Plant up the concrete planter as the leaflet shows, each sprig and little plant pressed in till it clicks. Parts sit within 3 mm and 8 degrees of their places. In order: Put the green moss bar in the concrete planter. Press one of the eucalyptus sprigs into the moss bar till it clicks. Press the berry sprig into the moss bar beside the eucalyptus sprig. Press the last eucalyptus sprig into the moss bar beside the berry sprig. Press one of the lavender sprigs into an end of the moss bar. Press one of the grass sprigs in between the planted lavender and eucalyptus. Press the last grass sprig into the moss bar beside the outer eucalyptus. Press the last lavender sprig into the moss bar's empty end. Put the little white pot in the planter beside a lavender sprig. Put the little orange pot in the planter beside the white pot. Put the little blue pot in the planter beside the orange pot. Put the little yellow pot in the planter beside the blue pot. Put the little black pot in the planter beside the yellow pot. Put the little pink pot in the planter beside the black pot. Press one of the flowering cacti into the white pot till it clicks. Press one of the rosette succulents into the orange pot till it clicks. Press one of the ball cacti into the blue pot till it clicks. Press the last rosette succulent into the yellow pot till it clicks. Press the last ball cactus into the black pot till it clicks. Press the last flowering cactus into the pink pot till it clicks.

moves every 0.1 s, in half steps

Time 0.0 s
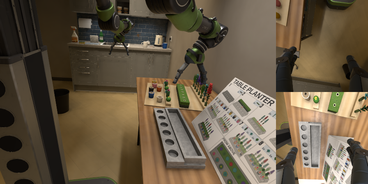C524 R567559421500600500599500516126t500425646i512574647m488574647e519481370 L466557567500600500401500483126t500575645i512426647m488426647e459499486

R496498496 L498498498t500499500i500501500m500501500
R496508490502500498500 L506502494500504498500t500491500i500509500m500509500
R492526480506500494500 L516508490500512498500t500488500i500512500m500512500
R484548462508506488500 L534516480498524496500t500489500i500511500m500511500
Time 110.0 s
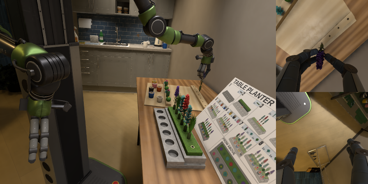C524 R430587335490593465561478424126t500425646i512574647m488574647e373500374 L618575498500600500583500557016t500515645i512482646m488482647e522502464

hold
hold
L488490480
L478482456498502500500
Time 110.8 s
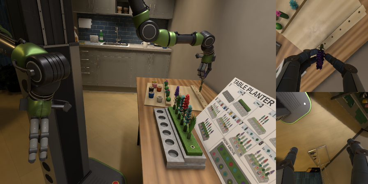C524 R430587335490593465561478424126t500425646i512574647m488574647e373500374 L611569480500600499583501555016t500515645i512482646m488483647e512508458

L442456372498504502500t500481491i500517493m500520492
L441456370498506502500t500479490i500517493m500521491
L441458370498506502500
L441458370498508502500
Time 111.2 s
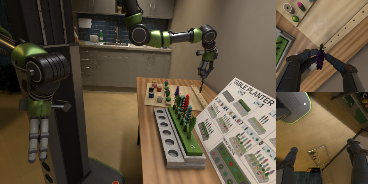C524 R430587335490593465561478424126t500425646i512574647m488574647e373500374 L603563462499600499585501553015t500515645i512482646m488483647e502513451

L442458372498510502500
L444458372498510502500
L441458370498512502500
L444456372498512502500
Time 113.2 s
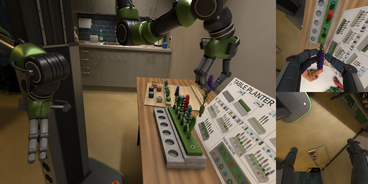C524 R430587335490593466561478424126t500425646i512574647m488574647e373500374 L559544358496600499598504521016t500515645i512482646m488483646e494511422

L488626482t500481491i500516493m500520491
L494630496t500480491i500517493m500521491
L496612502
L498586504
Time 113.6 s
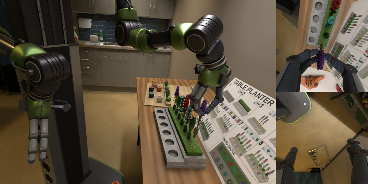C524 R430587335490593465561478424126t500425646i512574647m488574647e373500374 L558562356496600499598505520015t500515645i512483646m488484646e492511423

L498552502
Lt500482493i500514495m500519492
Lt500486495i500511496m500516494
hold
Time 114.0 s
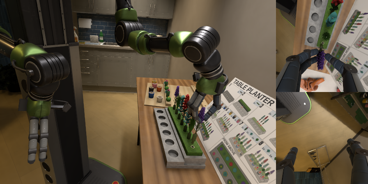C524 R430587335490593466561478424126t500425646i512574647m488574647e373500374 L558569356496600498598504520016t500516645i512483646m488484646e492512423

hold
hold
hold
hold
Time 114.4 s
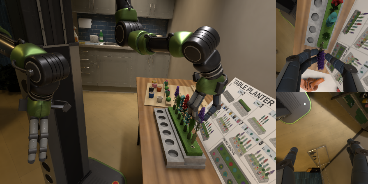C524 R430587335490593466561478424126t500425646i512574647m488574647e373500374 L558569356496600498598504520016t500516646i512483646m488484646e492512423

L500500504
hold
hold
L500500504
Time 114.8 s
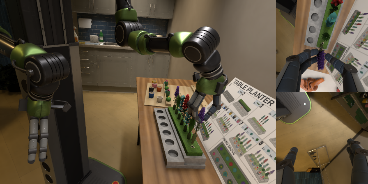C524 R430587335490593466561478424126t500425646i512574647m488574647e373500374 L558569356496600498598504520016t500516646i512483646m488484646e492512423

hold
hold
hold
L498500502500500498500
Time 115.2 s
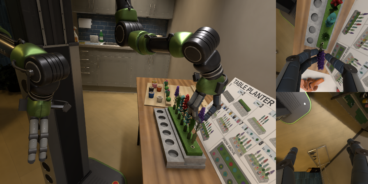C524 R430587335490593466561478424126t500425646i512574647m488574647e373500374 L558569356496600498598504520016t500516646i512483646m488484646e492512424

L498504502500500496500
L498508502
L498510502500500494500
L498510502
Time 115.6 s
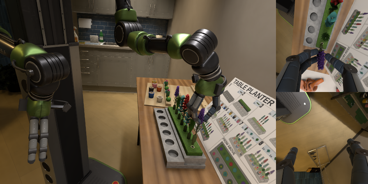C524 R430587335490593466561478424126t500425646i512574647m488574647e373500374 L558570356498600498598502520016t500516646i512483646m488484646e491512424

L498510504500500494500
L498512504
L498512502
L500512502500500498500
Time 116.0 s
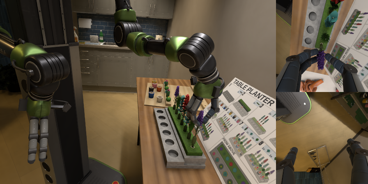C524 R430587335490593466561478424126t500425646i512574647m488574647e373500374 L558573357500600498598500520016t500516646i512483646m488484646e490512424

L500512500
L500514502
L498514502
L498514502
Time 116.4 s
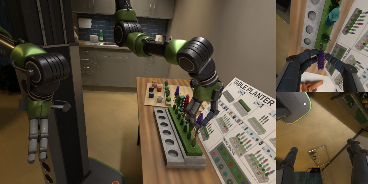C524 R430587335490593466561478424126t500425646i512574647m488574647e373500374 L558575357501600498598500520016t500516646i512483646m488484646e490512424

L498514502
L498514502
L498514502
L498514502
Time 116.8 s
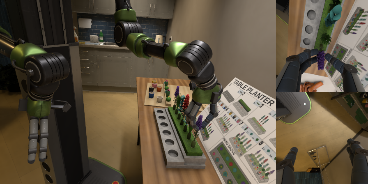C524 R430587335490593466561478424126t500425646i512574647m488574647e373500374 L558577357501600498598499520016t500516646i512483646m488484646e490512424

L498516502t500484494m500517493
L498520502t500482493i500513496m500519492
L498524504t500480491i500514495m500520491
L498528504t500479491i500515495m500521491
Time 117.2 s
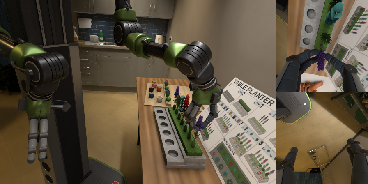C524 R430587335491593465561478424126t500425646i512574647m488574647e373500374 L558578356502600498598499520015t500516645i512483645m488484646e491512424

L500498502t500477488m500518493
hold
hold
hold
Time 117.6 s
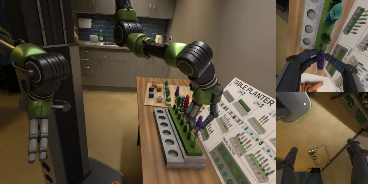C524 R430587335491593465561478424126t500425646i512574647m488574647e373501374 L558577356501600498598500520015t500515645i512482646m488483646e491512424

hold
hold
L498498504t500489495i500509497m500510497
L498494504t500499500i500501500m500501500
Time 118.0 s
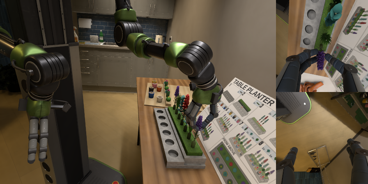C524 R430587335490593465561478424126t500425646i512574647m488574647e373500374 L558577356501600498598500520016t500516645i512482646m488483646e491512424

L498474506t500501500i500498500m500499500
L498450510t500502500i500497500m500497500
L496420528502496500500t500503500i500496500m500496500
L492402552502490500500t500509500i500492500m500492500
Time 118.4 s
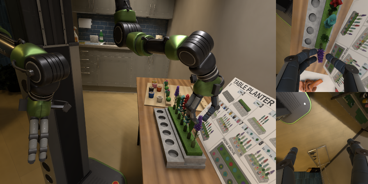C524 R430587335490593466561478424126t500425646i512574647m488574647e373500374 L558571358501600498598500521022t500518645i512479646m488479647e490513425

L488404584502484500500t500517500i500484500m500483499
L484416608502480500500t500519500i500483500m500483500
L482434626502476502500i500489500
L481448636502472502500
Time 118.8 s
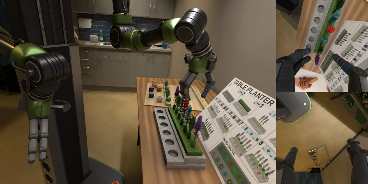C524 R430587335490593466561478424126t500425646i512574647m488574647e373500374 L556556375501600499595499532059t500538645i512463646m488462647e485516434

L481464642502468502500t500503500i500498500m500498500
L479478644502466500500
L479492646502462500500
L479506646502460500500
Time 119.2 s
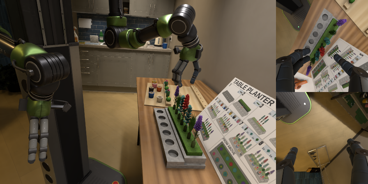C524 R430587335490593466561478424126t500425646i512574647m488574647e373500374 L552552399501600499587500550061t500540645i512462646m488461647e477518446

L481522644502458502500
L481536640502456502500
L483548636502456500500
L483558632502454500500
